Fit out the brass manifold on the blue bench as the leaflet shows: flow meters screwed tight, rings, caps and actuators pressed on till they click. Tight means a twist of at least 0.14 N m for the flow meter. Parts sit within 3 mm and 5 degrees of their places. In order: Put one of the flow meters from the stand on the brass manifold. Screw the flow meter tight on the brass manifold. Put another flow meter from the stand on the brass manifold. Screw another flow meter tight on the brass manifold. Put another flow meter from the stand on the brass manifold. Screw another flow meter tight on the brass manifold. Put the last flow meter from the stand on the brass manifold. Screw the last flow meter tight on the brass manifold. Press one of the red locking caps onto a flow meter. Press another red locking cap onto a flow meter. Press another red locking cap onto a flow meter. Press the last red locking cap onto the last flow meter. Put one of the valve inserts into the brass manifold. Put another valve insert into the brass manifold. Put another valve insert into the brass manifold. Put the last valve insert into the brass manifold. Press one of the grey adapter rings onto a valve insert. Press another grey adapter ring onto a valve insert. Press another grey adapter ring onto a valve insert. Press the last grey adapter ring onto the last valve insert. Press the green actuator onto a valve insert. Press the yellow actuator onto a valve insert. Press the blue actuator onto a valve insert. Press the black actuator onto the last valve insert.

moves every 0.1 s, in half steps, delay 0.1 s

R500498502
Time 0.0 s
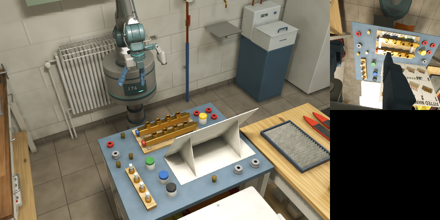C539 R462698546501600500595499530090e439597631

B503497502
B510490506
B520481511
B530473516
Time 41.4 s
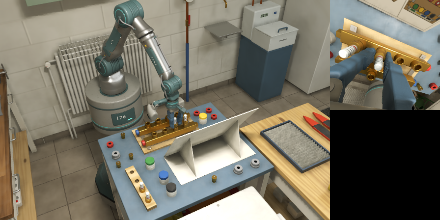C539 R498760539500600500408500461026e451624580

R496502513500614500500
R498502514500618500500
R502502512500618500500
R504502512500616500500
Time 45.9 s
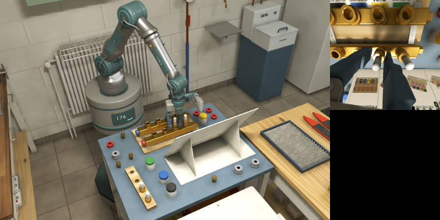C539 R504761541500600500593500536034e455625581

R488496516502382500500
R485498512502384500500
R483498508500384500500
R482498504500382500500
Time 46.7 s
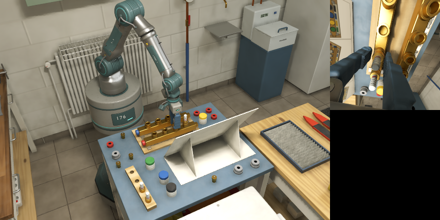C539 R499761543500600500446500584034e452623582

R491496493502432500500
R497496496500476500481
R500498500
hold
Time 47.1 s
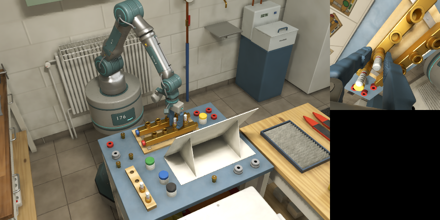C539 R498760542500600500423500564034e451623582

hold
hold
hold
hold
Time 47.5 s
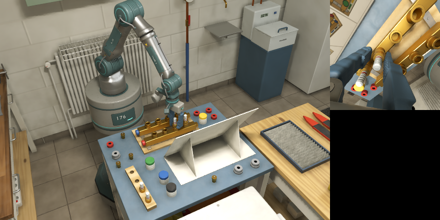C539 R498761542500600500423500564027e451623582

hold
R496496503500508498500
R501496506498550498500
R505496507498594498500
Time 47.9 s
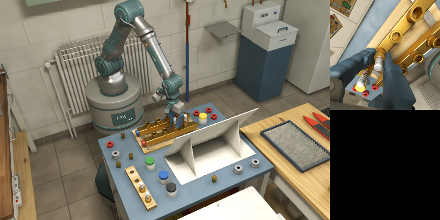C539 R499761542499600500434499575026e452624582

R507496507498614498500
R509496505498618498500
R510496503498620498500
R510496499498620498500
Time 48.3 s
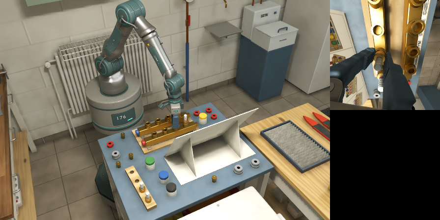C539 R501761543499600501514499599026e453624582

R508496497498618498500
R507496493496618499500
R505496491496620501500
R503496490498620500500
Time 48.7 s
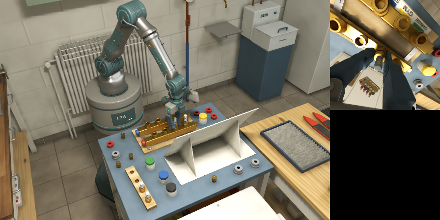C539 R504761542500600501586499551026e454625581

R499496490498618500500
R496496488498618502500
R492496489498620502500
R490496489498618502500
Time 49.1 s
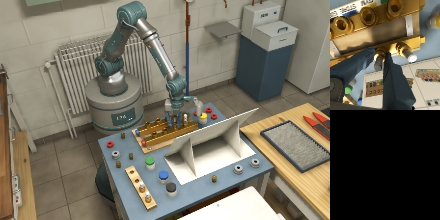C539 R504761539501600501594499465026e454626580

R487496492498618502500
R485496494498618502500
R483496496498618502500
R484496498500618502500
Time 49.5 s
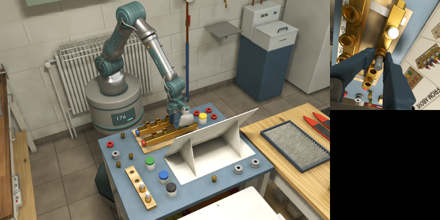C539 R502761537501600500532499405026e453626579

R482496502500618502500
R482496504500610502500
R488496504500568502500
hold
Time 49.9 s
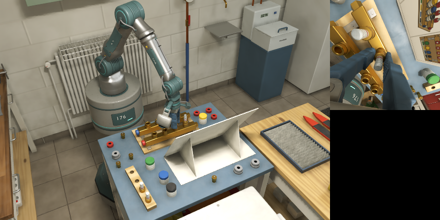C539 R500761537501600499460500408026e452625579

R494496503502502502500
hold
hold
R496496503500500502510
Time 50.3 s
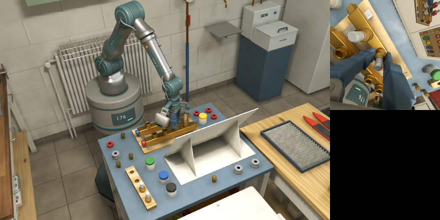C539 R500761537501600500459500409026e452625579

R496496503500500502508
hold
hold
R498498502500490500500
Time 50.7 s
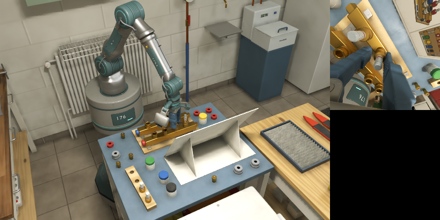C539 R499761537500600500458500409034e452625579

R504498497502450500500
R511498494502406500500
R516498496500384500500
R514498502500380500500
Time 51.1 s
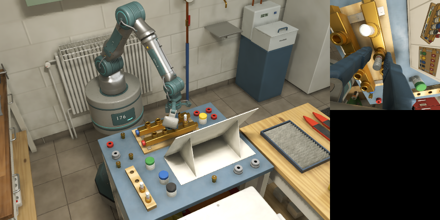C539 R502761536500600500516500401034e454626578

R511496507500382500500
R510496511502382498500
R508498513502382498500
R506498515500382500500
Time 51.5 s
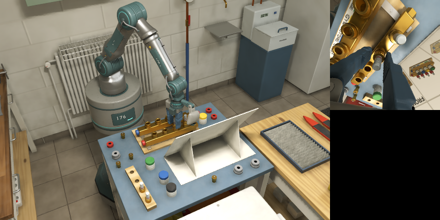C539 R504761538500600500587500450034e455626579

R502498516500382500500
R498496516502384500500
R494496517502384500500
R492498515502382500500
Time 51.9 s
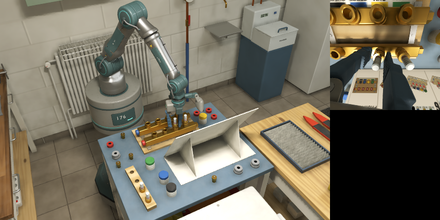C539 R505761541500600500593500536034e455626581

R488498514502382500500
R485498512502382500500
R483498510502382500500
R483498506500384500500
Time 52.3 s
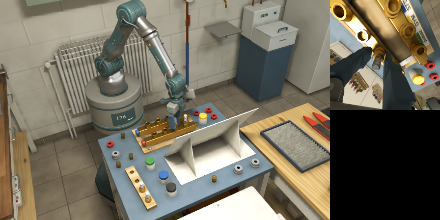C539 R502761544500600500531500595034e453624582

R482496500500384500500
R480496499500382500500
R481498494502382502500
R485498492500390502500
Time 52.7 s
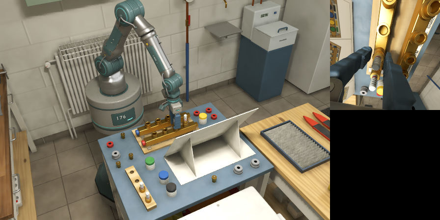C539 R499761543500600500446500584034e452623582

R493498493500432500500
R497496496500476500481
R500498500
hold
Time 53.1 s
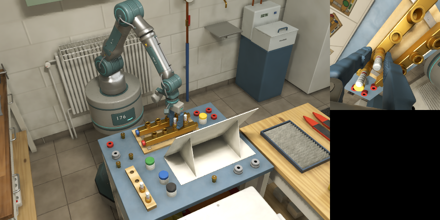C539 R498761542500600500423500564033e451624582

hold
hold
R496496503
R496496503500508498500
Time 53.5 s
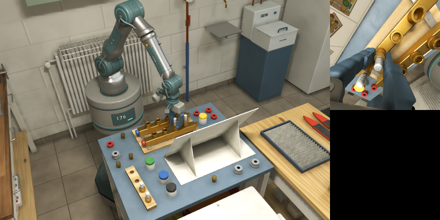C539 R498761542499600500423499564026e452624581

R501496506498550498500
R505496507498594498500
R509496507498614498500
R511496505498618498500
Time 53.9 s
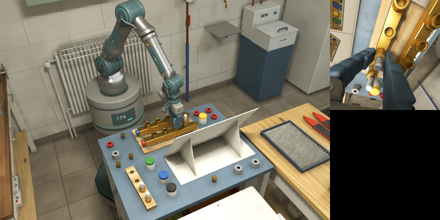C539 R500761543499600500470499595026e453624582

R510496503498620498500
R510496499498620498500
R510496497498620498500
R507496493496620499500
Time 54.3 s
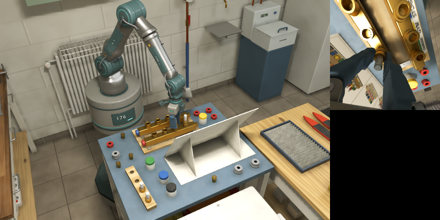C539 R503761543500600501556499583026e454625581

R505496491496618501500
R503496490496618501500
R501496490496620501500
R496496488498620502500
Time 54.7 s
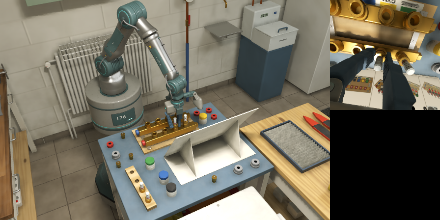C539 R504761540501600501600499509026e454626580

R494496489498618502500
R493496491498618502500
R489496491498618502500
R487496494498618502500
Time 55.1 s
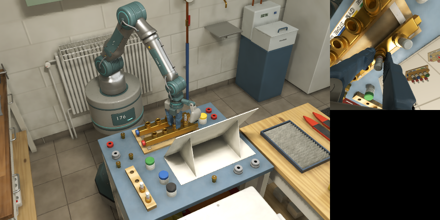C539 R503761538501600500570499429026e454626579

R485496496500618502500
R484496498500618502500
R484496502500618502500
R484496504500610502500
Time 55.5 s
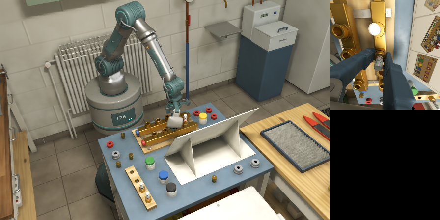C539 R501761537501600500489500401026e453625579

R490496503500570502500
hold
hold
hold
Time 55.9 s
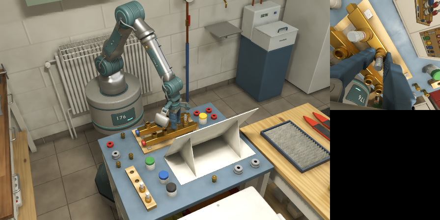C539 R500761537500600500459500409026e452625579

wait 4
R498494502500500500510
R498494502500500500508
hold
hold
hold
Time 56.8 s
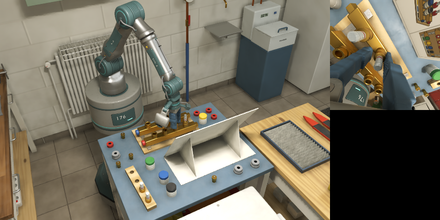C539 R500761537500600499459500409034e452625579

hold
R500498500502474500500
R505498495502428502500
R512498496500394500500
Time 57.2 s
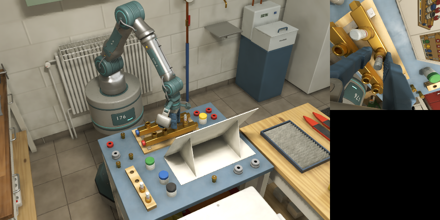C539 R500761536500600500483500401034e453626578

R514498500500382500500
R513496504500382500500
R511496509500382500500
R508498513502382498500
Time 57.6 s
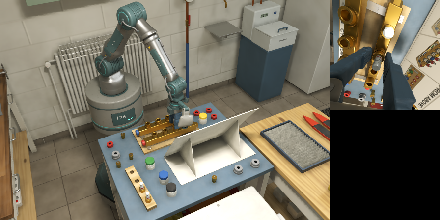C539 R504761537499600500566500424034e455626579

R506498515502382498500
R504498514500382500500
R500496516500382500500
R496496517502382500500
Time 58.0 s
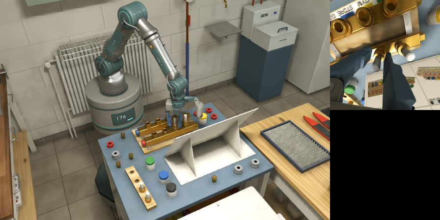C539 R505761540500600499600500504034e455626580

R492496517502384500500
R490498515502384500500
R488498514502382500500
R483498510502382500500
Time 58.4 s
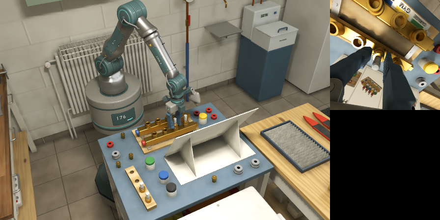C539 R503761543500600500561500580034e454625582

R481498507500382500500
R482496502500382500500
R482496500500382502500
R481498496502384502500
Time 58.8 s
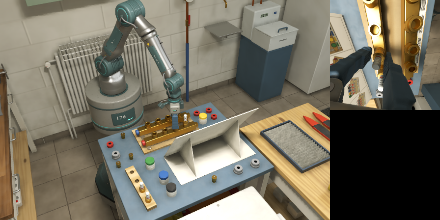C539 R500761544500600500476500597034e452624583

R483498494502384500500
R489498493500408500500
R495498495500456500500
R500498498500490500481
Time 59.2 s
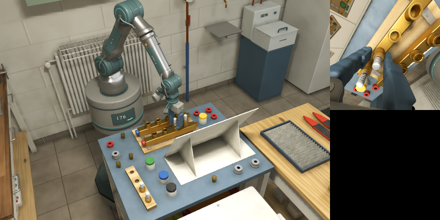C539 R498761542500600500423500564034e451624582

hold
hold
hold
hold
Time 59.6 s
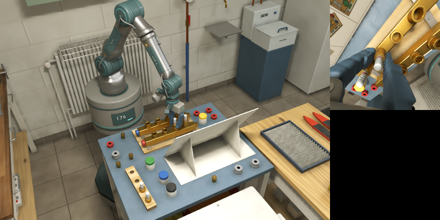C539 R498761542500600500423500564026e452624581

hold
R499496504498526500500
R503496506498572500500
R507496507498604498500
